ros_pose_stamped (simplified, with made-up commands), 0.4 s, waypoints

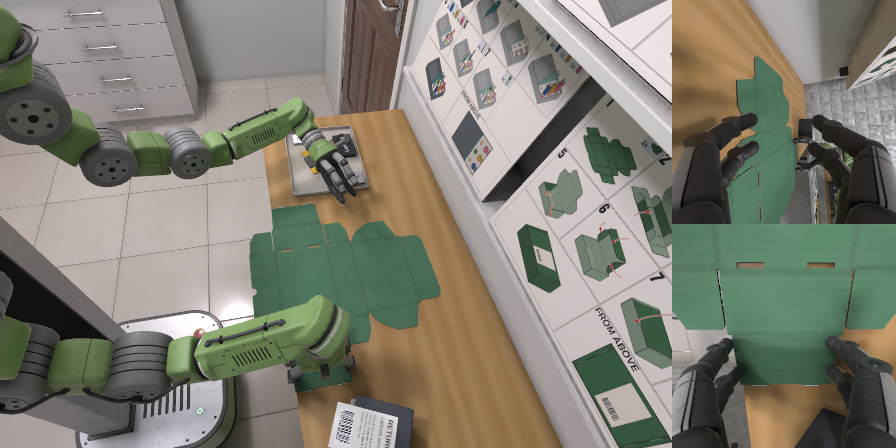R 515 -206 17, 1 5 -100, 100 2 1, 104, tips 18 -65 149, 18 55 148, -18 60 148, -18 -57 147. L 656 188 102, 38 -88 -30, -9 -35 93, 60, tips 18 38 146, 18 -38 147, -18 -38 147, -18 38 147. Base. Camera 468 -447 862, 15 57 -81, 98 -20 4
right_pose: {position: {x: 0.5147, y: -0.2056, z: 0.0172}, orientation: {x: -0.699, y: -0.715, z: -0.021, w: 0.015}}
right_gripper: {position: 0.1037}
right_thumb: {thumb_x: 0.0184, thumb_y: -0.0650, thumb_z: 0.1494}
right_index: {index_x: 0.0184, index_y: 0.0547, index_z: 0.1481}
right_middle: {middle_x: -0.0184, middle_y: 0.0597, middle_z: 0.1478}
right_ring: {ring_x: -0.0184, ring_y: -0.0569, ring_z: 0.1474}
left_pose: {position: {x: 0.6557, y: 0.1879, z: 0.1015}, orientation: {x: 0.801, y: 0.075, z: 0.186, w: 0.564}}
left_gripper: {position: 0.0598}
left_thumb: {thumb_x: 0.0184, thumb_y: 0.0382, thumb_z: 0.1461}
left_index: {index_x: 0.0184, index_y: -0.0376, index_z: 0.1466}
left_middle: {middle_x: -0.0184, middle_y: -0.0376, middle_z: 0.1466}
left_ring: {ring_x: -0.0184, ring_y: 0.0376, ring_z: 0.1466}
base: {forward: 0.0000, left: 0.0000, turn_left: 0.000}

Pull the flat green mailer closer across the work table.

right_pose: {position: {x: 0.5121, y: -0.2049, z: 0.0361}, orientation: {x: -0.698, y: -0.715, z: -0.019, w: 0.019}}
right_gripper: {position: 0.1172}
right_thumb: {thumb_x: 0.0184, thumb_y: -0.0652, thumb_z: 0.1464}
right_index: {index_x: 0.0184, index_y: 0.0668, index_z: 0.1460}
right_middle: {middle_x: -0.0184, middle_y: 0.0668, middle_z: 0.1458}
right_ring: {ring_x: -0.0184, ring_y: -0.0670, ring_z: 0.1458}
left_pose: {position: {x: 0.6561, y: 0.1877, z: 0.1013}, orientation: {x: 0.801, y: 0.075, z: 0.186, w: 0.563}}
left_gripper: {position: 0.0607}
left_thumb: {thumb_x: 0.0184, thumb_y: 0.0384, thumb_z: 0.1462}
left_index: {index_x: 0.0184, index_y: -0.0384, index_z: 0.1466}
left_middle: {middle_x: -0.0184, middle_y: -0.0384, middle_z: 0.1466}
left_ring: {ring_x: -0.0184, ring_y: 0.0384, ring_z: 0.1466}
base: {forward: -0.0001, left: 0.0000, turn_left: 0.000}
